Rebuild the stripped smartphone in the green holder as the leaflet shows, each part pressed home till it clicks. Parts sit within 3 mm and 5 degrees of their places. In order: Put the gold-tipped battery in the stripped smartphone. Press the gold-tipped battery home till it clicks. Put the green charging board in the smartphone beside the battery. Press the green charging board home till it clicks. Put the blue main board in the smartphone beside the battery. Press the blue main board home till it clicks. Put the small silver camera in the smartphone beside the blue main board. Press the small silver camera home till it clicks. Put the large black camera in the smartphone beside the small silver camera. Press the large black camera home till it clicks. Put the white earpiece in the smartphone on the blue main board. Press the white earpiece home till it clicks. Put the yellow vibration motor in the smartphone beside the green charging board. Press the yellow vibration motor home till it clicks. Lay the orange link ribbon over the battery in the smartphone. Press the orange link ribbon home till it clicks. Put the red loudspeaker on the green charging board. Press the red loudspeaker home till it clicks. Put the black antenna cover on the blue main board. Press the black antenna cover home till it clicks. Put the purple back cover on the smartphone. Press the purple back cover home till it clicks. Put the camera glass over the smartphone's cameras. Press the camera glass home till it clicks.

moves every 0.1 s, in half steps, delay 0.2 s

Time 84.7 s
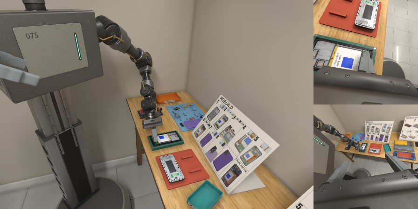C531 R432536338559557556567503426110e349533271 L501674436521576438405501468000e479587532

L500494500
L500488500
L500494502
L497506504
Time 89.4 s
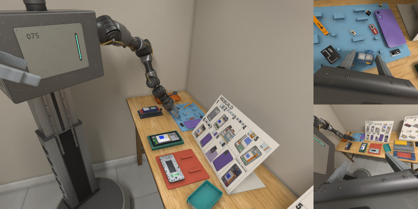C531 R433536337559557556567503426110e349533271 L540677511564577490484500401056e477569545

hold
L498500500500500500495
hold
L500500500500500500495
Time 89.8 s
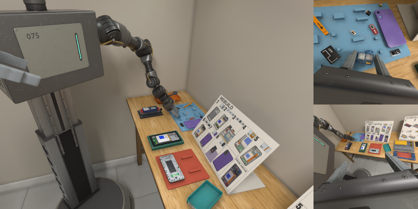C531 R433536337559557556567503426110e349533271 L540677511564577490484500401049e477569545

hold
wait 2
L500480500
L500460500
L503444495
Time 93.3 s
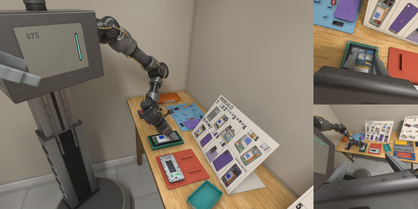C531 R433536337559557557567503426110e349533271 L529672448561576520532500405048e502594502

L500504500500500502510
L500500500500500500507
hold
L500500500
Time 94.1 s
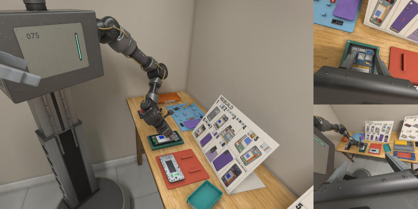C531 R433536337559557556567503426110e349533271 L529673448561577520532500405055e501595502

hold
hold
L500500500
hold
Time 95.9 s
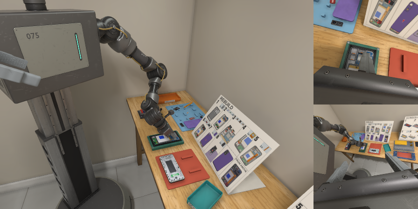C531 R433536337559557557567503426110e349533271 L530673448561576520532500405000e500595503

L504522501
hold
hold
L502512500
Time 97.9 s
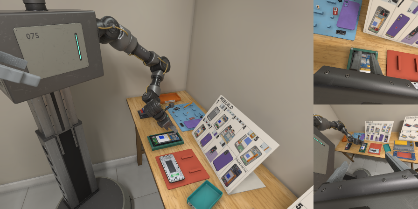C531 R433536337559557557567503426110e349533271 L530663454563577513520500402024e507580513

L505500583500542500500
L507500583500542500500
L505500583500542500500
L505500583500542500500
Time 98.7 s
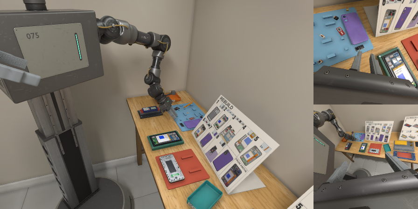C531 R433536337559557557567503426110e349533271 L533662486560577478465500406024e504553533

L503500582500542500500
L503500582500542502500
L503502584500542502500
L502506578498540500500
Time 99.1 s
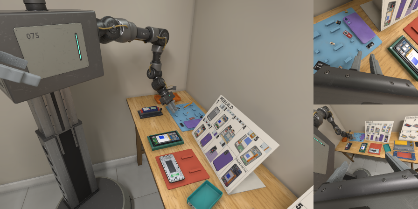C531 R433536337559557557567503426110e349533271 L533662502552577462440501420024e502547537

L501524574500536500500
L500542559500530500500
L499550536500518500500
L499548516500508500500e492568482
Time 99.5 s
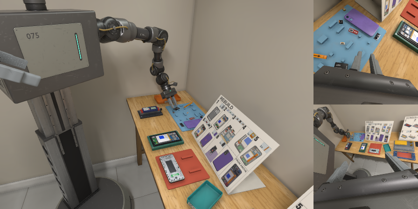C531 R433536337559557557567503426110e349533271 L534665517540577450421500438024e501554536

L501530504e497540485
hold
hold
hold
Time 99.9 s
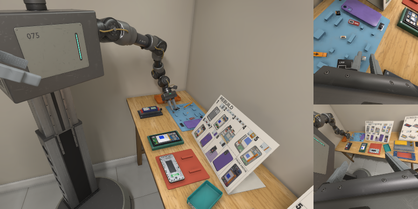C531 R433536338559557556567503426110e349533271 L534673521536577447418500443024e500563533

hold
L500500500
hold
hold
L500510500
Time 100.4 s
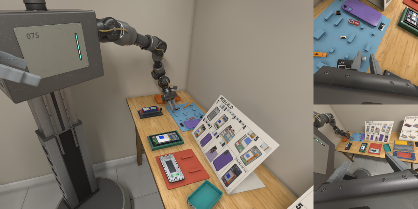C531 R433536337559557556567503426110e349533271 L534673521537577447418500443024e500563533

L500522500
L500530500
L500528500
L500518500
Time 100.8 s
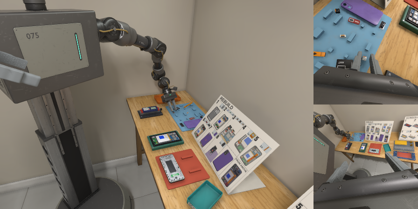C531 R433536337559557557567503426110e348533271 L534676521537577447418500443024e498567532

hold
hold
hold
L500500500500500500495
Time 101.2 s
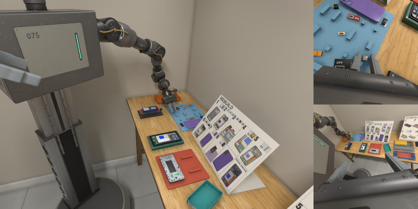C531 R433536337559557556567503426110e349533271 L534678521537577447418500443024e497570532

hold
L500500500500500500495
hold
L500498500500500500495
hold
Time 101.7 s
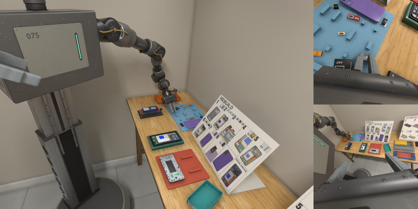C531 R433536337559557556567503426110e349533271 L534678521537577447418500443014e497570532

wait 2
L500500500500500500497
L500500500500500500497
L500500500500500500497
L500500500500500500497
L498500500500500500497
L498496500500500500497
L500480500500500500497
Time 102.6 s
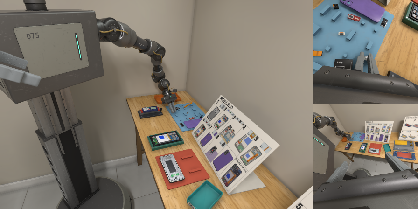C531 R433536337559557556567503426110e349533271 L534678521537577447418500443012e498570532

L502460500500500500497
L502442498500496502497
L501434496498492508497
L502438492495482515497
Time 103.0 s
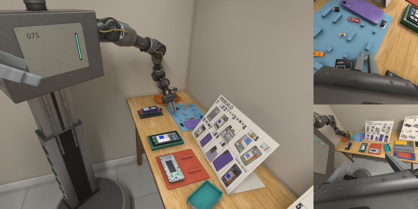C531 R433536337559557556567503426110e349533271 L534673521537577447418500443012e500561534

L502448488494474521497
L503466486492470527497
L503480486492468527505
L503490486492468527500
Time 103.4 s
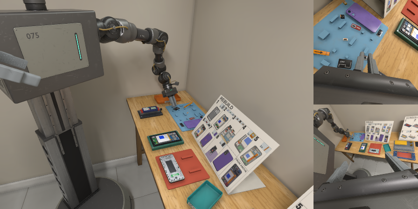C531 R433536337559557556567503426110e349533271 L535662519536579450427490432012e501546537

L503492486494468527500
L503494486494468527500
L503496486494466527500
L501498486495466525500
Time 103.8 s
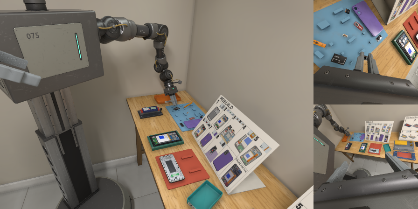C531 R433536337559557556567503426110e349533271 L535660516531583453447474419012e501541538

L501496484495466525500
L501498484495466525500
L501498484495466525500
L499498484495466525500
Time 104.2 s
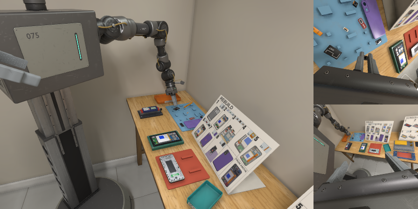C531 R433536337559557556567503426110e349533271 L535659513527586456472464411012e501538539

L499498484497466526500
L499500484497466526500
L500500482497466524500
L500502482497466524500
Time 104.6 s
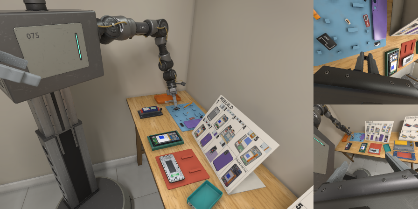C531 R433536337559557556567503426110e349533271 L536659510521589459500458409012e501537539

L500500482497466524500
L498502481497466524500
L498502481499464524500
L498502479499464524500
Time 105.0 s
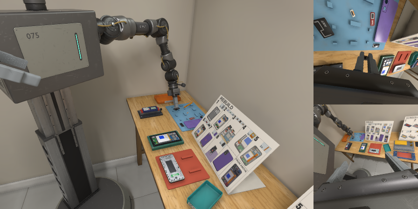C531 R433536337559557556567503426110e349533271 L535659507516591461528458413012e502537538

L498502479499464524500
L496502479499466524500
L496504479501466525500
L496504479501464523500
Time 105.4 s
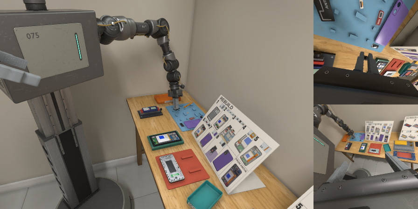C531 R433536337559557556567503426110e349533271 L535660503510593464554464424012e503538537

L496506479501464523500
L496504479501464523500
L496504479503464523500
L496504479503464523500
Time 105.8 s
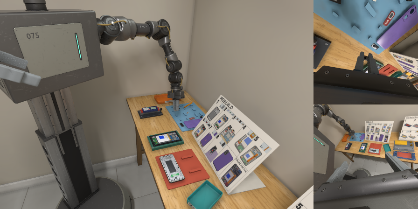C531 R433536337559557556567503426110e349533271 L534661499504594466576475440012e505540536

L497506477503464523500
L496504479503464523500
L496502479506464522500
L494500478506464522500
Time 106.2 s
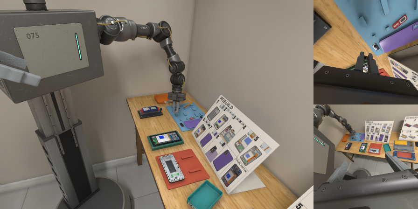C531 R433536337559557556567503426110e349533271 L534662494497595468591489460012e506542533

L493500476506464522500
L495498476506464522500
L495496476508466522500
L495496476508466522500
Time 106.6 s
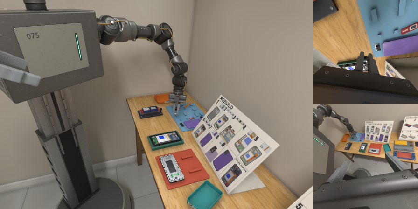C531 R433536337559557556567503426110e349533271 L533662490491595470599504484012e508545531

L493496476508464522500
L493496476508464522500e514506482
L493494476510464522500
L495494476510464520500
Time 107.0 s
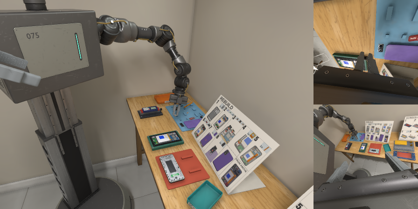C531 R433536337559557556567503426110e349533271 L532661485484595471598519508012e511547528

L493496476512464521500
L493496476512466521500
L493496476512466521500
L493498476512466521500
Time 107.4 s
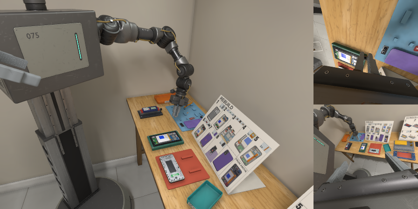C531 R433536337559557556567503426110e348533271 L530660481477594473589531533012e513549525

L493498476512464521500
L493498474514464521500
L493498476514466521500
L493498476514466519500
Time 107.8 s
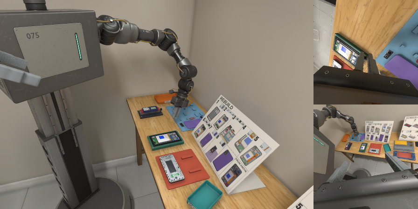C531 R433536337559557556567503426110e348533271 L529660476470592475573539556012e515552521

L493498476516466520500
L491498476516466520500
L491500476516466520500
L493500476516466520500
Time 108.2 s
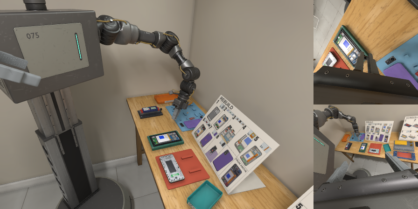C531 R433536337559557556567503426110e348533271 L528660471464590476552541575012e518555516

L493500476518468520500
L493502476520468521500
L491502476520468521500
L491502476521468519500
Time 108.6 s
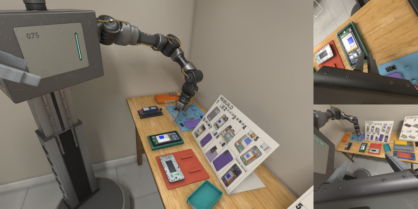C531 R433536337559557556567503426110e348533271 L526660467457587477529537588012e520559511

L492504478521468519500e510510469
L492504478521468519500
L492506478521468519500
L490508478523470519500
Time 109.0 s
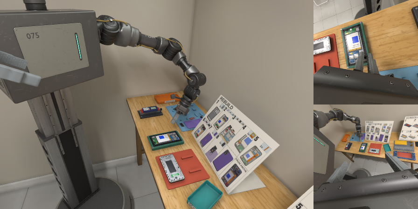C531 R433536337559557556567503426110e349533271 L525660462450584479504526596012e522562505

L490514478523470519500
L492526478523470517500
L492538480521472517500
L495548485516482512500
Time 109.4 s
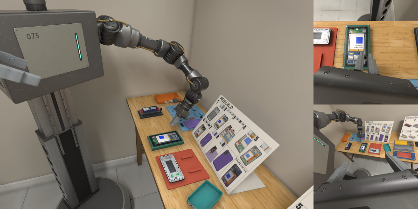C531 R433536337559557556567503426110e349533271 L523662458444580480481511598012e523567497

L498546491509490506500
L498532498
hold
hold
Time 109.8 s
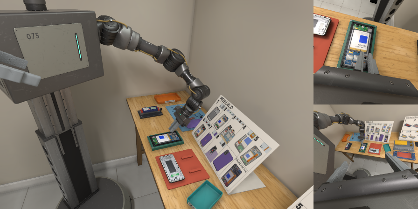C531 R433536337559557556567503426110e349533271 L522671455440578481469500595012e523574487

hold
hold
hold
hold
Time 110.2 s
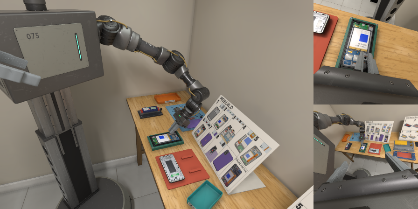C531 R433536337559557556567503426110e349533271 L522672455441578481469500595012e523574488

hold
hold
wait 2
L502508500
L502514500
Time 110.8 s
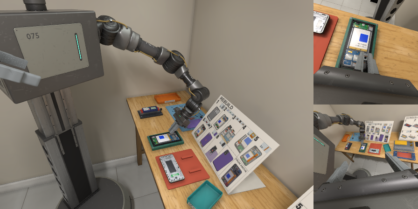C531 R433536337559557556567503426110e349533271 L522672455441578481469500595012e523574488

hold
L500504500500500500510
L500500500500500500507
hold
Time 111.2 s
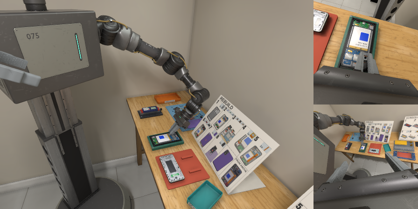C531 R433536337559557557567503426110e349533271 L522673455441578481469500595012e523575486

hold
L500498500
L500492500500500502500
L498486500499500504500
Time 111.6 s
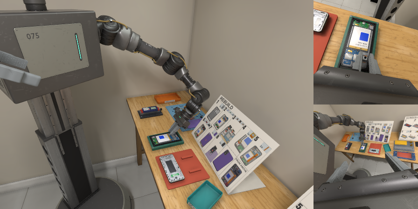C531 R433536337559557556567503426110e349533271 L522673455441578481469500595019e523575486

L498488500497500504500
hold
L500498500
hold
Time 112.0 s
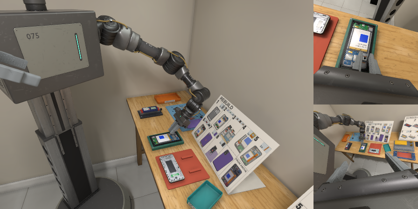C531 R433536337559557557567503426110e349533271 L522671455439577480469500595019e523574486

hold
L500500500500500500481
hold
hold
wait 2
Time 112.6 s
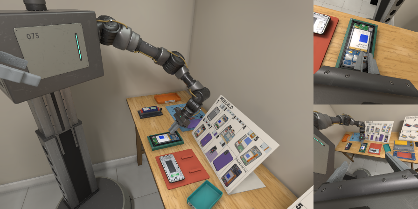C531 R433536337559557557567503426110e349533271 L522671455439577480469500595000e523574486

hold
L500502500
L498510500
L498516500
L496520499
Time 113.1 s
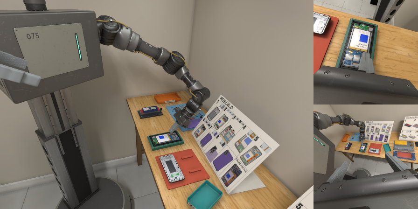C531 R433536337559557556567503426110e349533271 L522672455439577480469500595000e523575485

L496518499502500500500
L496518499
hold
L496518499500500500500
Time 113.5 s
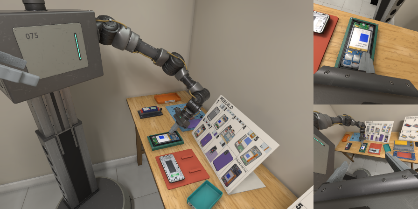C531 R432536337559557557567503426110e349533271 L522673455439577480469500595000e523576483

hold
L496516499
L498508500
L498500502
L500492502
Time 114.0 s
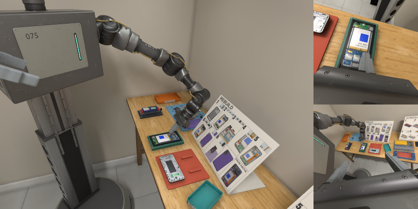C531 R432536337559557557567503426110e349533271 L522673455439576480469500595000e523576483

L500486500
L500494500
L500506500
L498512500
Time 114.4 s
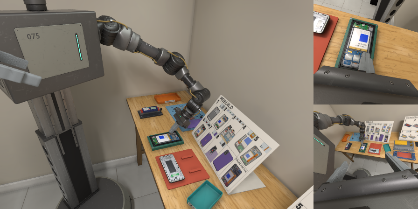C531 R433536337559557556567503426110e349533271 L522671455439577480469500595000e523575486

L500506500
hold
hold
hold
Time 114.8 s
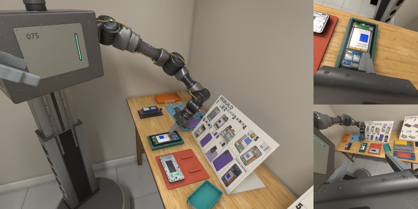C531 R433536337559557557567503426110e349533271 L522673455439577480469500595000e523576484

L500482500
L502462502500502500527e508466530
L508452512497510493500
L514456523494522489500
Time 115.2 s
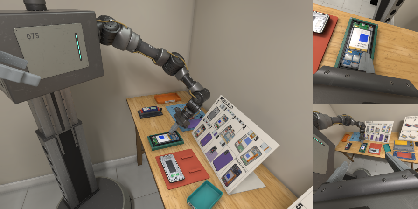C531 R433536337559557557567503426110e349533271 L522671455439577480469500595000e524573487

L518472530493530484500
L524486534492534482500
L525496536493536482500
L527498536493538482500
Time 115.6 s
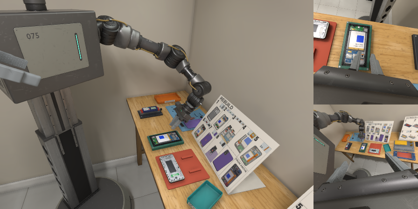C531 R433536337559557557567503426110e349533271 L525664460443581486484505599027e525566493

L527500536493538484500
L527500536493538484500
L529500537495540485500
L531500537497540485500
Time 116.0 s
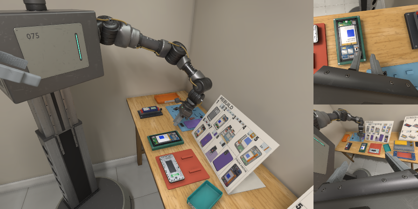C531 R433536337559557557567503426110e349533271 L530663467450587496510511599027e526562495

L531502537497540485500
L531502537499538487500
L533502538499540487500
L533502536499540487500
